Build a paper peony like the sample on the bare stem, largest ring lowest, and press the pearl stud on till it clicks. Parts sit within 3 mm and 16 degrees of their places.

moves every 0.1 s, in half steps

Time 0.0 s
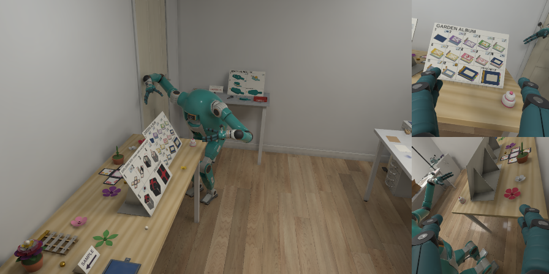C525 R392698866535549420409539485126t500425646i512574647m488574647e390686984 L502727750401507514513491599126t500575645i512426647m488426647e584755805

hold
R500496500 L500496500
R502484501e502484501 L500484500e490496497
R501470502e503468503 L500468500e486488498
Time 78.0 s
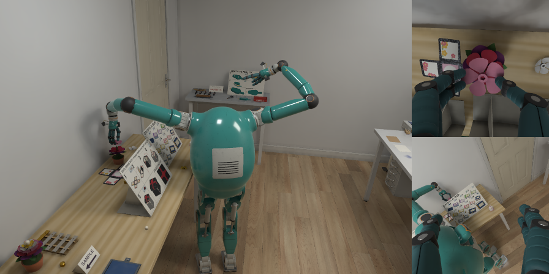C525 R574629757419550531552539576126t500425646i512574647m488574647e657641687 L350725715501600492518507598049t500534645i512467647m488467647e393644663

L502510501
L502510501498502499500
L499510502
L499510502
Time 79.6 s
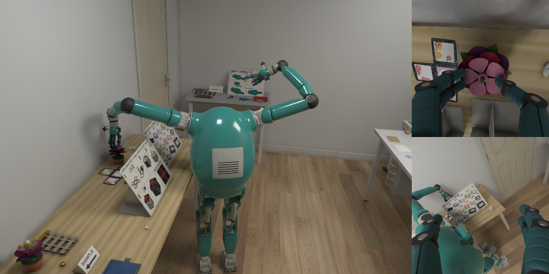C525 R574629757419550531552539576126t500425646i512574647m488574647e657641687 L350735715501600491519508598049t500534645i512467647m488467647e391646666

L500512500
L500512500
L500508500
L500500500
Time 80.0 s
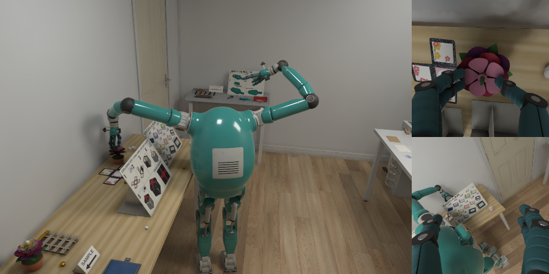C525 R574629757419549531552539576126t500425646i512574647m488574647e657641687 L350736715501600492519508598049t500533645i512467647m488466646e391646667

hold
hold
hold
hold
hold
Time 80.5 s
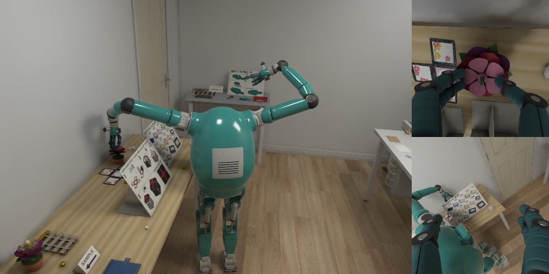C525 R574629757419550531552539576126t500425646i512574647m488574647e657641687 L350736715501600491519508598049t500533645i512467647m488466647e391646667

Lt500497500i500502500m500502500
Lt500503500i500497500m500497500
Lt500509500i500492500m500492500
Lt500511500i500490500m500491500
Lt500511501i500491500m500491500
Li500495500m500495500
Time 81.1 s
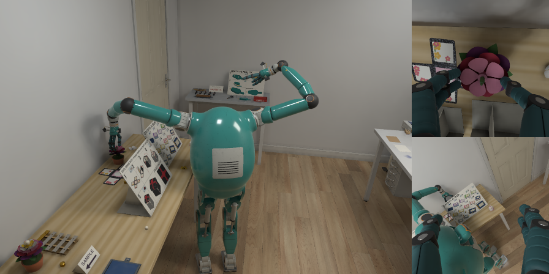C525 R574629757419550531552539576126t500425646i512574647m488574647e657641687 L350736715501600491519508598069t500544646i512458647m488458647e391646667

Lt500502500i500498500m500498500
hold
Lt500499500
hold
hold
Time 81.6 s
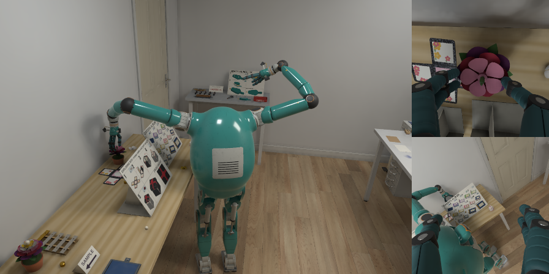C525 R574629757419550531552539576126t500425646i512574647m488574647e657641687 L350736715501600491519508598070t500544646i512457647m488457647e391646667

L500498500
L500484500
L500462500
L501450502503500503500
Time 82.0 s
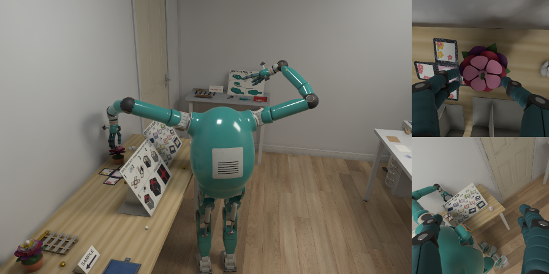C525 R574629757419550531552539576126t500425646i512574647m488574647e657641687 L350731715501600492519508598070t500544646i512457647m488457647e392645666

L503450509508504509500
L507458519510508516500
L512466531514510521500
L516478544518512524500
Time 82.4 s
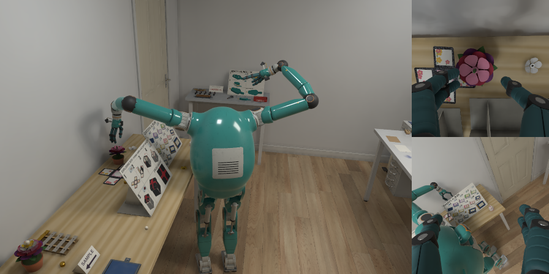C525 R574629757419550531552539576126t500425646i512574647m488574647e657641687 L352722721487599501525502597070t500544646i512457647m488457647e395641660

L520494558517514526500
L525512570513518519500
L526530579509520511500
L524542585505522506500
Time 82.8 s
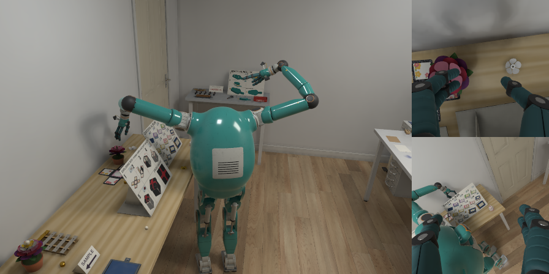C525 R574629757419550531552539576126t500425646i512574647m488574647e657641687 L357726737476596513538498592070t500544646i512457647m488457647e394642662

L523546584503522503500
L521546582503522505500
L524548580505520506500
L523546570505518506500
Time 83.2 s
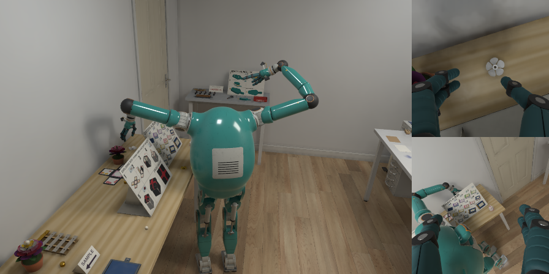C525 R574629757419550531552539576126t500425646i512574647m488574647e657641687 L362736755475595518553497585070t500544646i512457647m488457647e389650675

L520540558505514510500
L518532545507510511500
L513524533506508508500
L507514519503506505500
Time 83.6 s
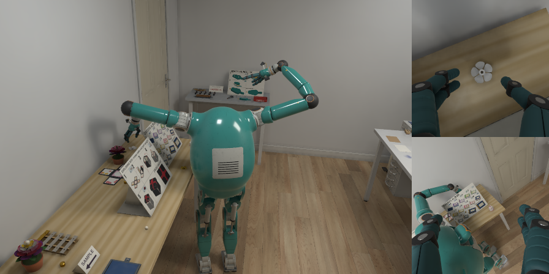C525 R574629757419550531552539576126t500425646i512574647m488574647e657641687 L365743765471593524559498580070t500544646i512457647m488457647e387656683

L503506509501502502500
L501502502
hold
hold
L495512503494500494500t500499500i500501500m500501500
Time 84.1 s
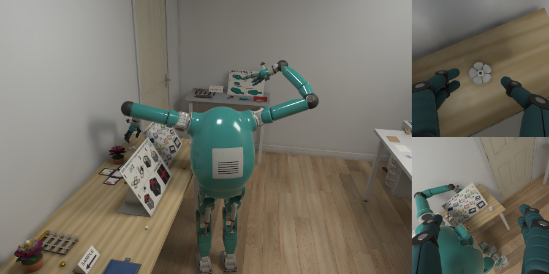C525 R574629757419550531552539576126t500425646i512574647m488574647e657641687 L365743765470592524560498580070t500544646i512457647m488457647e387657684

L491526508487500488500t500495500i500504500m500504500
L490536512480500483500t500499500i500501500m500501500e499528546
L490538512477500480500t500496500i500504500m500504500e502532557
L493536508475500478500t500499500i500502500m500502500
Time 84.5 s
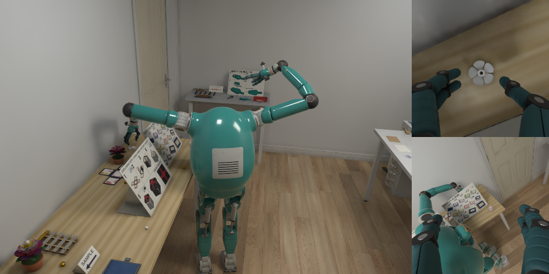C525 R574629757419550531552539576126t500425646i512574647m488574647e656641687 L363751767482598511560502580065t500542646i512459647m488459647e386663693

L494534506477498478500t500497500i500503500m500503500
L499538504482498482500t500499500i500501500m500501500
L499534504485500487500
L498530501
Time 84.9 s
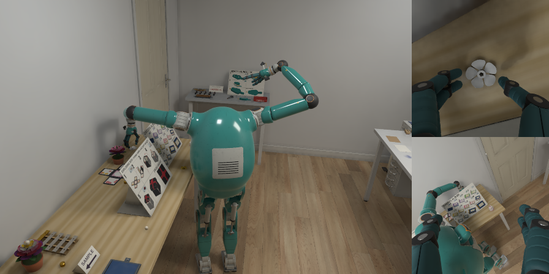C525 R574629757419550531552539576126t500425646i512574647m488574647e657641687 L363758768496600497559505580061t500540646i512461647m488461647e388672704

L500524500
L499512498500500500500
L500504500
hold
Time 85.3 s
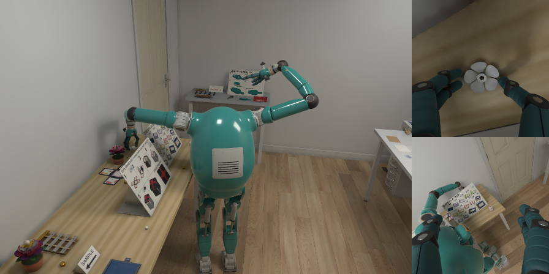C525 R574629757419550531552539576126t500425646i512574647m488574647e657641687 L363762767497600496560505580061t500540646i512461647m488461647e389674706

hold
L500500500t500496500i500504500m500504500
L498500499t500488500i500512500m500512500
Lt500488500i500512500m500512500
